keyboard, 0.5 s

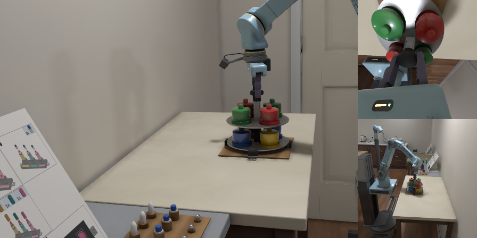R 215 256 1334, 0 100 0, 2 0 100, 38. Base. Camera 1287, -1 24 97, 100 6 0

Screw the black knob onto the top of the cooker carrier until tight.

> d11 s4 e33 x10
